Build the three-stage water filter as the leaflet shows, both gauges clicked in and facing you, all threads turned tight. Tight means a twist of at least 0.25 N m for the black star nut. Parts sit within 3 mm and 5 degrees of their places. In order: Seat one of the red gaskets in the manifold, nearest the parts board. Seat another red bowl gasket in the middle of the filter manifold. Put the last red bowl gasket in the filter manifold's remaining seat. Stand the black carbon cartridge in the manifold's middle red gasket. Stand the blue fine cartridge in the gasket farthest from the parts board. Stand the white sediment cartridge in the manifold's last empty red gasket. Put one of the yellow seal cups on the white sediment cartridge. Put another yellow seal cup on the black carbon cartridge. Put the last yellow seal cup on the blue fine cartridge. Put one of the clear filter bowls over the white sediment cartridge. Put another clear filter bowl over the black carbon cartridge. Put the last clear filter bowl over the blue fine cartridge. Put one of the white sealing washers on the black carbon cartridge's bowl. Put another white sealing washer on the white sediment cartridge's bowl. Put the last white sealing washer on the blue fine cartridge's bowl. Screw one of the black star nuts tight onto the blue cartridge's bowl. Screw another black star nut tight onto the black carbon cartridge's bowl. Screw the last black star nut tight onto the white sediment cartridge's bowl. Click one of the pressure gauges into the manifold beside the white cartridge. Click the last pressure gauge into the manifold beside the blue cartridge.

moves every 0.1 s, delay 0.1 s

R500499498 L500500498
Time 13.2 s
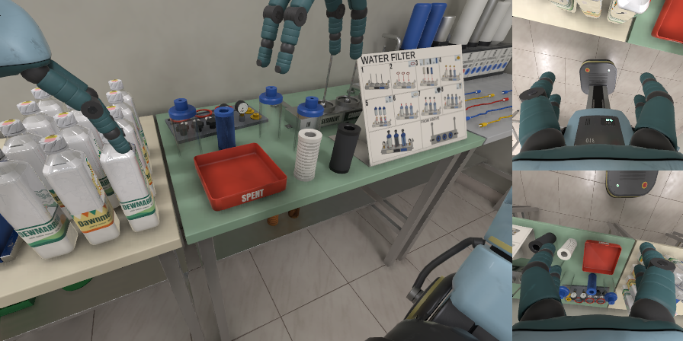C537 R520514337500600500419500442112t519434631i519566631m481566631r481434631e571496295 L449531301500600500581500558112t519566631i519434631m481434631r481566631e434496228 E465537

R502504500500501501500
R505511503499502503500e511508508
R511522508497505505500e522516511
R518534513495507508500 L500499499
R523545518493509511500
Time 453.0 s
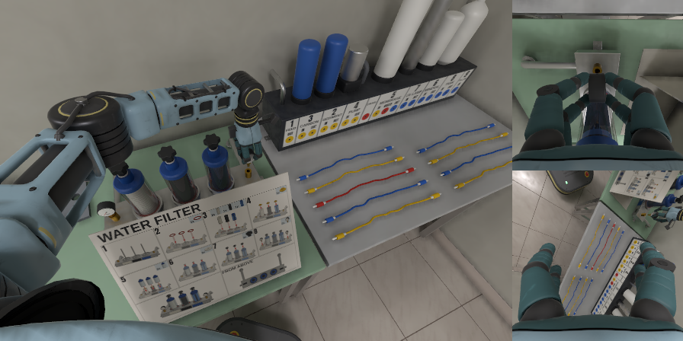C554 R627561286457588522429452552112t519434631i519566631m481566631r481434631e625532204 L494634368500600500538500408017t519516631i519482631m481484631r481517631e438564318 E514553

L496512500500505500500
L497517500500505500500
L498517500
L498515499
L498513498
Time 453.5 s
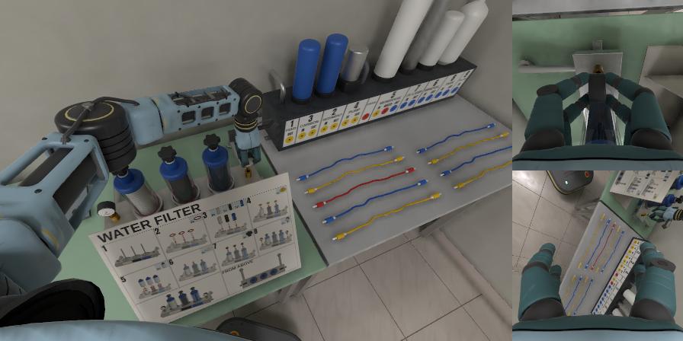C554 R627560286457588522429452552112t519434631i519566631m481566631r481434631e625532204 L494639368500600500534500406017t519516631i519482631m481484631r481517631e439566317 E514553

L498509499
hold
hold
hold
hold
L499503499t500489496i500517493m500519491r500483493
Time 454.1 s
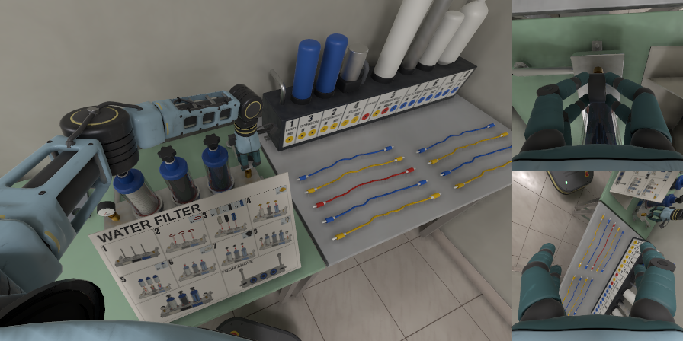C554 R627561286457588522429452552112t519434631i519566631m481566631r481434631e625532204 L494642368500600500534500406017t519516631i519482631m481484631r481517631e440568317 E514553

L499507499t500479489i500532482m500534479r500468482
L499510499t500469480i500544466m500546463r500455466
L499510499t500468480i500545465m500546462r500454465
L499510499
L498512499
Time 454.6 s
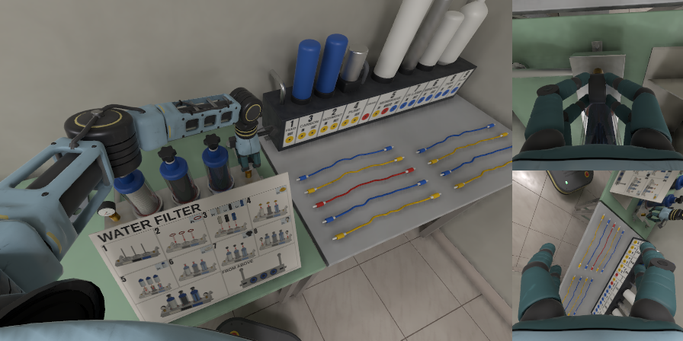C554 R627561286457588522429452552112t519434631i519566631m481566631r481434631e625532205 L494645369500600501534501406015t519514630i519484630m481485631r481516630e441569317 E514553

L498513499
Lr500455464
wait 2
L498508500
L498504500
L498501500
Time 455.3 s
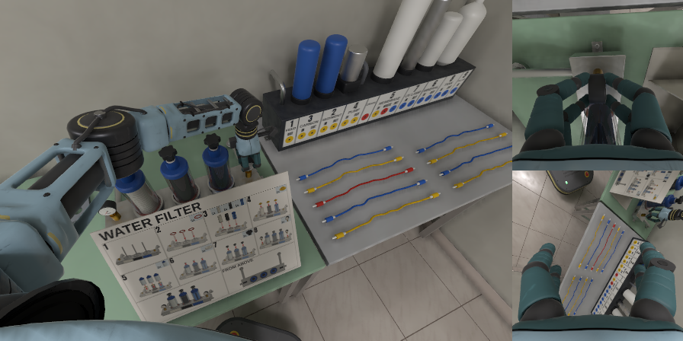C553 R627561287457588523429452552112t519434631i519566631m481566631r481434631e625533206 L494645370500600501534501406015t519514630i519484630m481485631r481516630e441569318 E514553

L498498500
L498497499
hold
hold
hold
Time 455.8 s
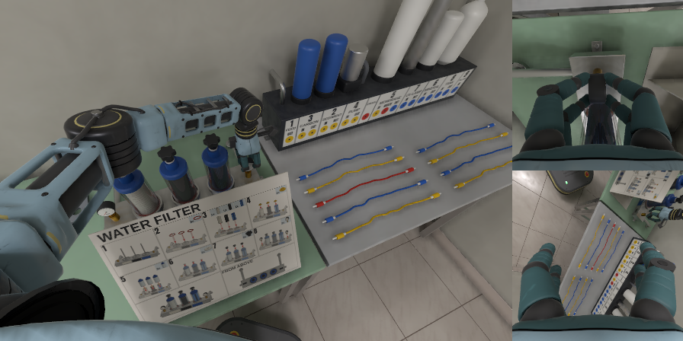C554 R627561286457588522429452552112t519434631i519566631m481566631r481434631e625533205 L494645368500600500534500406015t519514630i519484630m481485631r481516630e440569316 E514553

L499499499t500476487i500536477m500538475r500462476
Lt500491496i500514494m500515494r500486494
Lt500501500i500499500m500499500r500501500
Lt500503500i500497500m500497500r500503500
L499500499t500504500i500495500m500495500r500504500
Lt500507501i500493501m500491500r500507500
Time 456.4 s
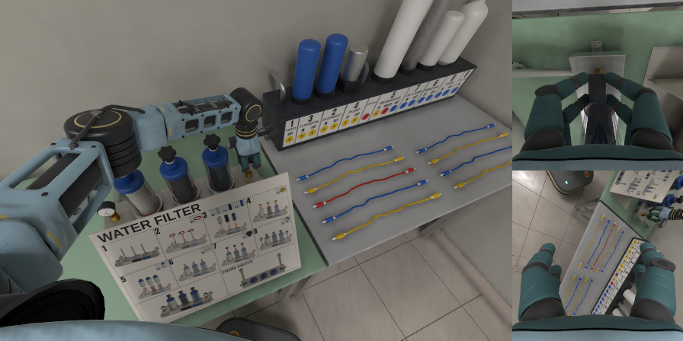C554 R627560286457588522429452552112t519434631i519566631m481566631r481434631e625532204 L494645368500600500534500406021t519518630i519481630m481483631r481519631e440569316 E514553

Lt500507501
Li500497501m500495500r500504500
Li500499500r500501500
hold
hold
L498494499
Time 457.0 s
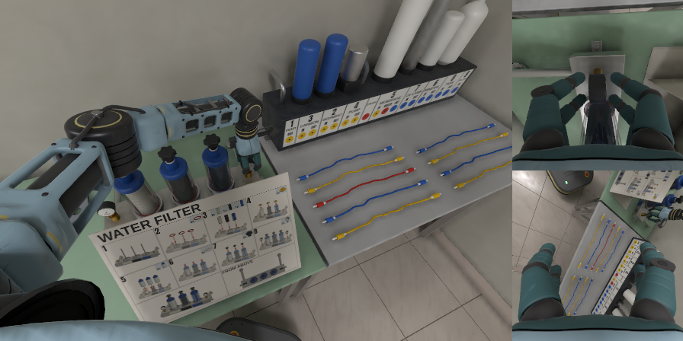C554 R627561286457588522429452552112t519434631i519566631m481566631r481434631e625532204 L494645368500600500534500406033t519525631i519475631m481475631r481525631e441569316 E514553

L498487499t500506500i500494500m500494500r500506500
L499477499t500516500i500484500m500484500r500516500
L499467499e494482504
L499456499
L499446499
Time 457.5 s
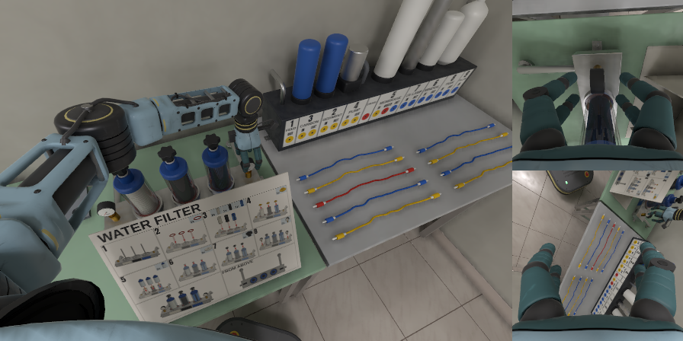C554 R627560286457588522429452552112t519434631i519566631m481566631r481434631e625532204 L494637368500600501534501406060t519539631i519463631m481462631r481538631e439566317 E514553

L499440499
L498436499
L498435499i500499500
L498435499
L499440499e503474503
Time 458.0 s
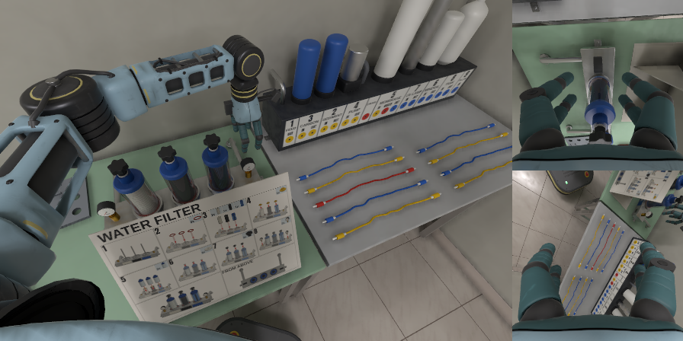C554 R627560286457588522429452552112t519434631i519566631m481566631r481434631e625532204 L494613368500600501534501406065t519541631i519460631m481459631r481541631e435556318 E514553

L499446499e506475502
L499457499
L499469499
L498482499
L498491499
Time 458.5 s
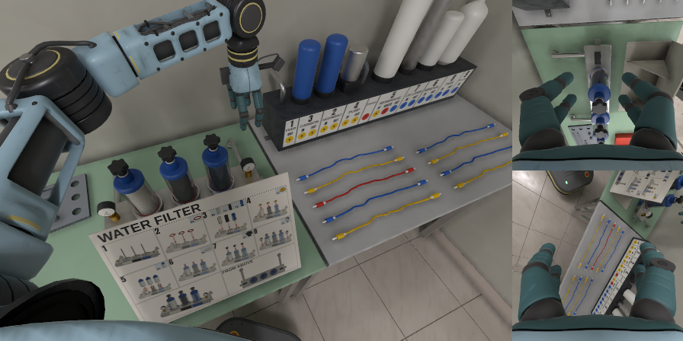C554 R627561286457588522429452552112t519434631i519566631m481566631r481434631e625532204 L494594368500600500534500406065t519541631i519459631m481459631r481541631e435547319 E514553

L498497499
hold
hold
hold
hold
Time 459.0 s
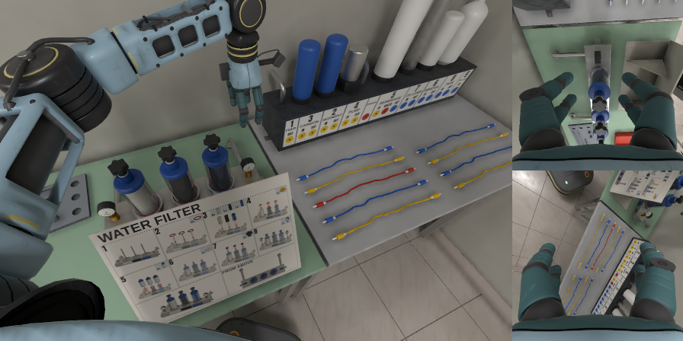C554 R627561286457588522429452552112t519434631i519566631m481566631r481434631e625532204 L494593368500600500534500406065t519541631i519459631m481459631r481541631e436546319 E514553

hold
hold
hold
hold
hold
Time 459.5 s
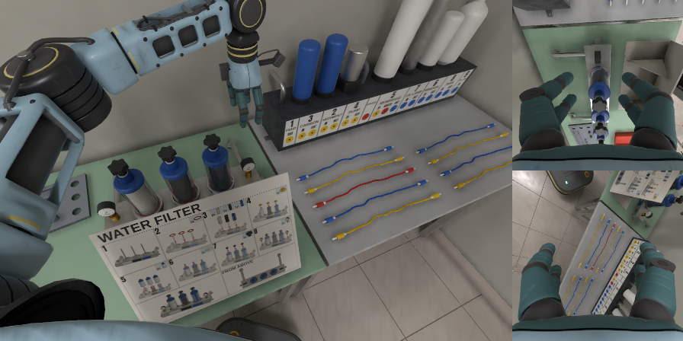C554 R627561286457588522429452552112t519434631i519566631m481566631r481434631e625532204 L494593368500600500534500406065t519541631i519459631m481459631r481541631e436546319 E514553

done
